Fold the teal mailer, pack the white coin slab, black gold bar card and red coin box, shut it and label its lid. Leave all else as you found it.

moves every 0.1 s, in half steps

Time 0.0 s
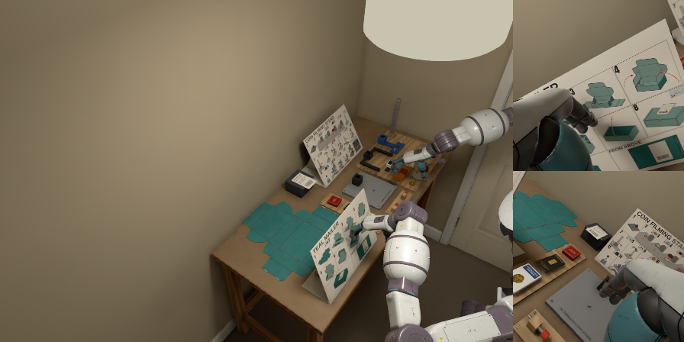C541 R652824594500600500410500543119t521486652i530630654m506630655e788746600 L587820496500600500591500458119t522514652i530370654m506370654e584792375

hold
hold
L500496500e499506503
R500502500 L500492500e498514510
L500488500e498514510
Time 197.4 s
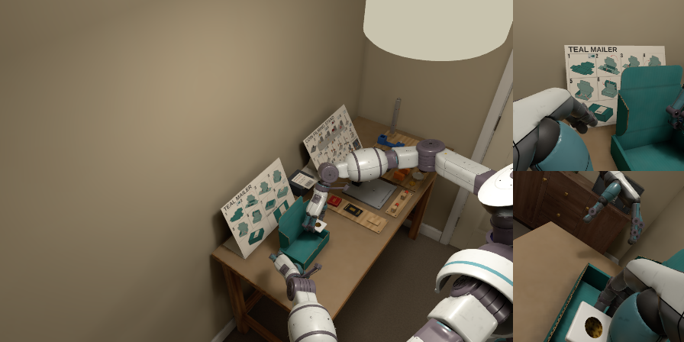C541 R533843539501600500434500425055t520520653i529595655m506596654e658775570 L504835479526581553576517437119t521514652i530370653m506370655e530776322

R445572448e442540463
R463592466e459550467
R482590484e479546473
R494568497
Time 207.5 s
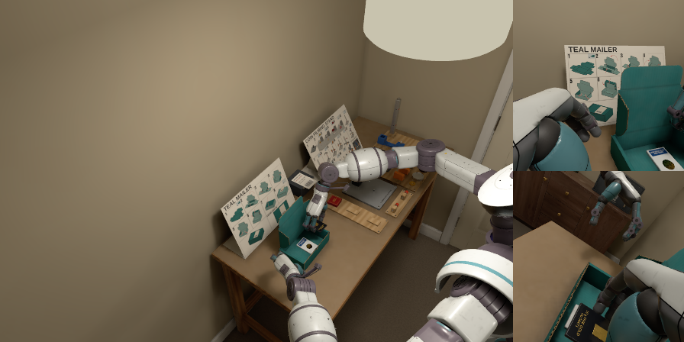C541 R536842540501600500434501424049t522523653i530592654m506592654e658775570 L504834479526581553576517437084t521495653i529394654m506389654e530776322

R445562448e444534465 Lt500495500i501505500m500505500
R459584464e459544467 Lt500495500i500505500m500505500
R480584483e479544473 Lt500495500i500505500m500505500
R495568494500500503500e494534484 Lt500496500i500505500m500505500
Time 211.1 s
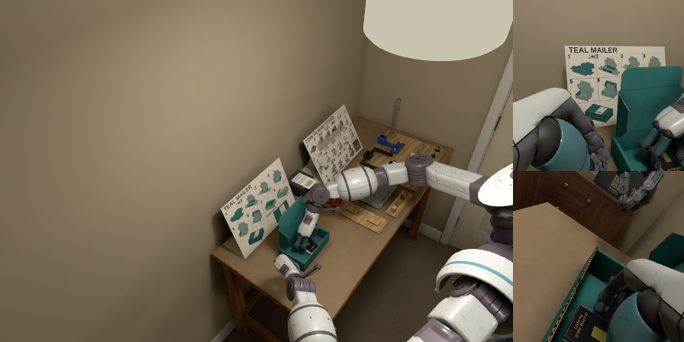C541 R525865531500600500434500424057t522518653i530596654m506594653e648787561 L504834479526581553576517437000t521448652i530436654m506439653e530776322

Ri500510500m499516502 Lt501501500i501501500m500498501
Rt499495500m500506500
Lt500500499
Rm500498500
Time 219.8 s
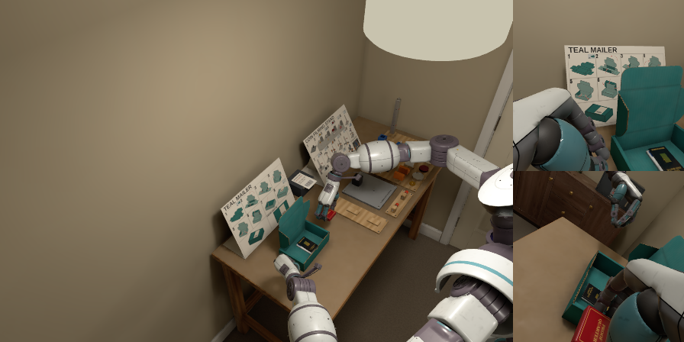C541 R549841553500600500435500424053t522521653i530594655m506594655e675774576 L504834479526581553576517437000t521450653i530436654m506437654e530776322

R423502421e423506478
R423504424500500500500e422504473
R424512425e422508471
R426520427e424514466
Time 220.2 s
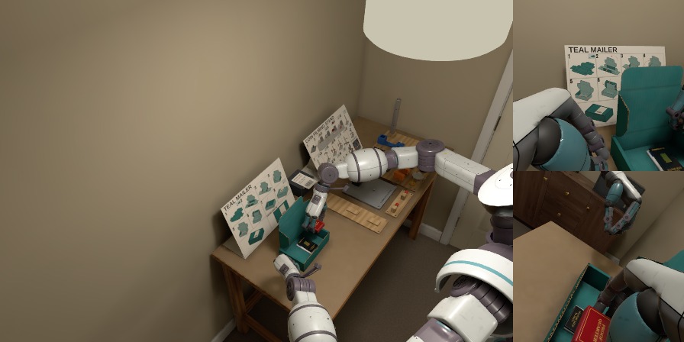C541 R533843538501600500435501424053t522521653i530594655m506594655e659775570 L504834479526581553576517437000t521450653i530436654m506437654e530776322

R438548440e434528466
R451570455e448538466
R474578477e472540475
R490564492e488532484
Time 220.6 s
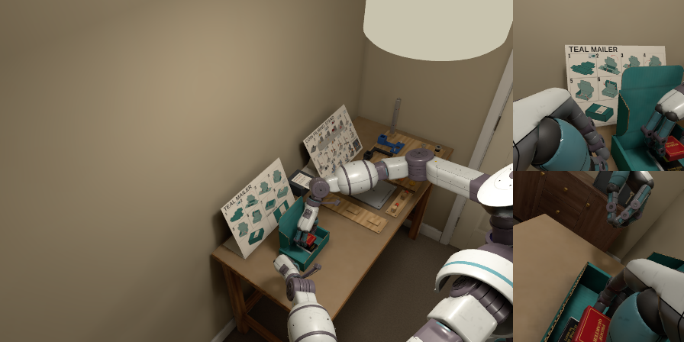C541 R525854530501600500435501424053t522521653i530594655m506594655e648781564 L504834479526581553576517437000t521450653i530436654m506437654e530776322

R500546503 Li500501499
R503534500
R503524500 Li500502500
R500514500 Li500502500
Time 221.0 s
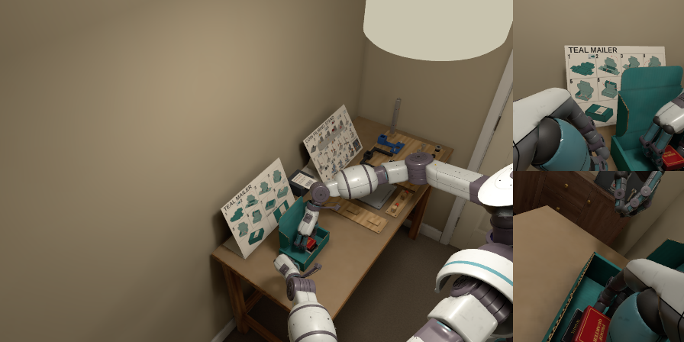C541 R525862530500600500435500424053t522521653i530594655m506594655e648785562 L504834479526581553576517437000t521450653i530435655m506437654e530776322

hold
hold
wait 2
Rt500507499i500495499m500498499
Rt501500500i500499500m500499500
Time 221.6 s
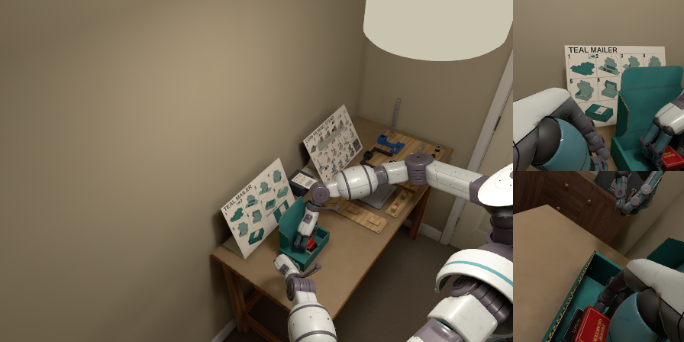C541 R525862530500600500435500424053t522520653i530594655m506594655e648785562 L504834479526581553576517437000t521450653i530435655m506437654e530776322

Rt500499500i500501500m500501500
Ri500501500
Rt499500500i500501500m500502500 Li500502499
Rt500499500i500501500m500502500
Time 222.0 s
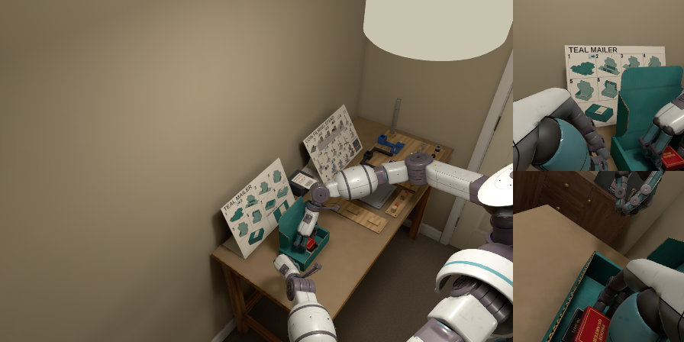C541 R525862530500600500435500424057t522518653i530595655m506596655e648785562 L504834479526581553576517437000t521450653i530435655m506437654e530776322

Rt500495500i500506500m500505500
Rt500495500m500505500
Rt500497500
hold
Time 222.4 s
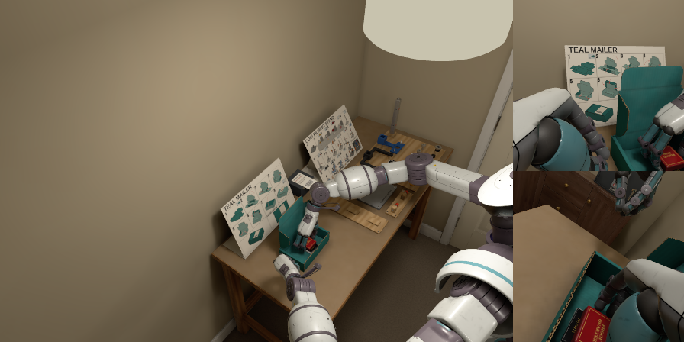C541 R525862530500600500435500424066t522514653i530600655m506601655e648785562 L504834479526581553576517437000t521450653i530435654m506437654e530776322

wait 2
R500490500t500501500
R500472500 Lt501498499i499503499
R499450501
R501436501e502464514
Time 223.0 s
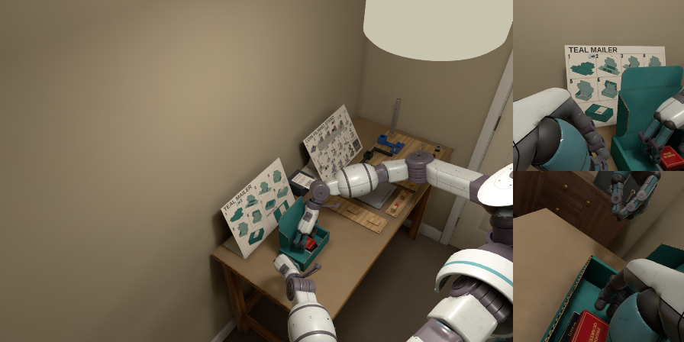C541 R525857530500600500434500424066t522515653i530601655m506601655e648783563 L504834479526581553576517437000t521450653i530436654m506437654e530776322

R508430503e509460519 L512506513493498504500
R521430511e523462522 L531514537480496507500i500502499
R530444521494506497500e534472523 L547520558470496511500
R535466533488520492500 L552520566465496512500
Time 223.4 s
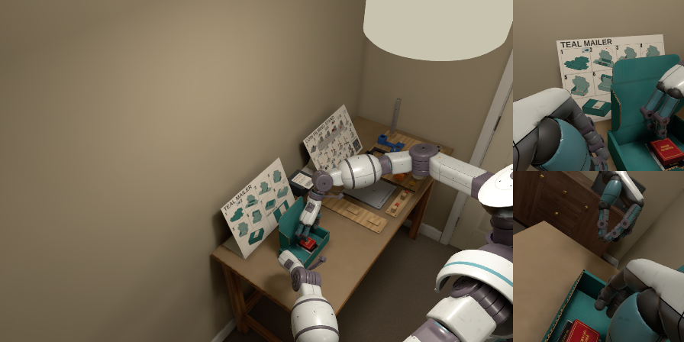C541 R528844532500600500434500425066t522515653i530601655m506601655e653776567 L509837484521587545577513437000t521450652i530436654m506437654e528783329

R535484536482530489500 L553522568464496514500i500502500
R534492534481534488500 L549522569464494514500
R532486533481536488500 L539518573462496515500
R534488534481536488500 L527516581462498515500
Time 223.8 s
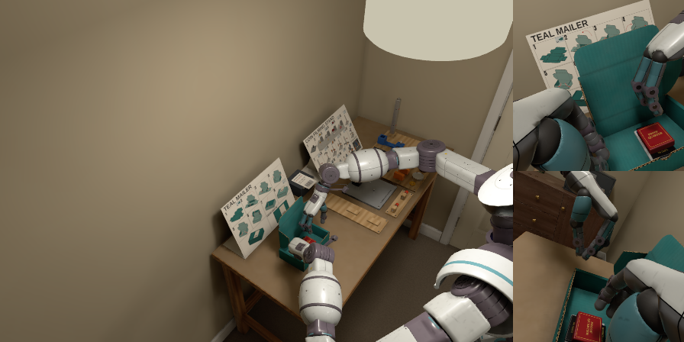C541 R535841538507599487418498442066t521515653i530601655m506601655e662775571 L518841496512596523578505437000t521450652i530436655m506437654e524798352

R535488536481536488500e550490519 L518514589462500515500i500502499e478534663
R535490536481534488500 L514514593463500512500e483520666
R534490537482534489500 L508508574470500511500
R532492536481534491500 L504504540
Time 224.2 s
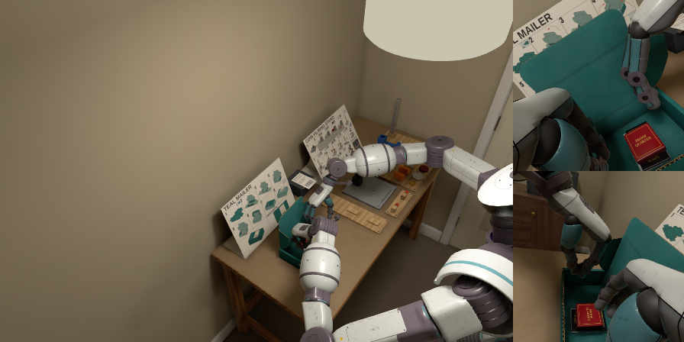C541 R542838545510596472407499464066t521515653i530601655m506601655e672774575 L520844512504600500578497437000t521450652i530436655m506437654e521803382

R531496534479534495500
R527498532476534497500
R525502537474534502500
R523506541474532502500e558518504
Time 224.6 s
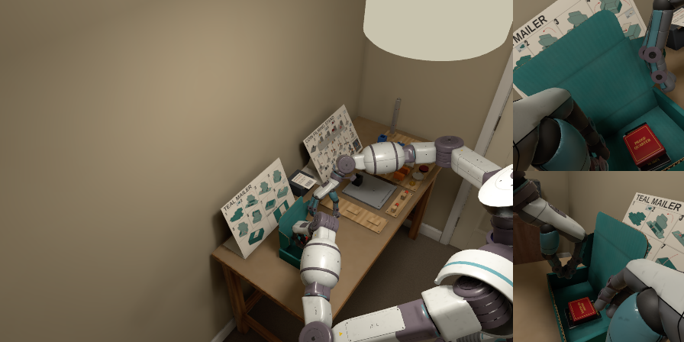C541 R547838551503589455401497487066t522515653i530601655m506601655e683776576 L520844513503600498578497437000t521450652i530436655m506437654e521803384

R525506542474532502500e556516503
R524506538474532502500e555516501 L500500503
R525506537474532502500e557518500
R524506535474532502500e555518498
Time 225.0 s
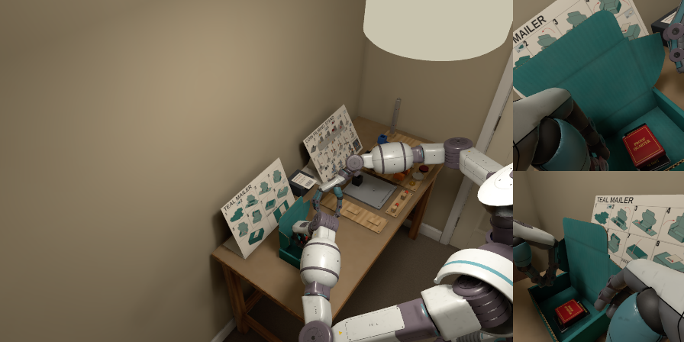C541 R551838558492582443400496507066t521515653i530601655m506601655e694780577 L520844514503600498578497437000t521450652i530436655m506437654e521803384

R524504538473534503500e554516497
R525506537473534503500
R514508542473532503500
R489508548473526506500
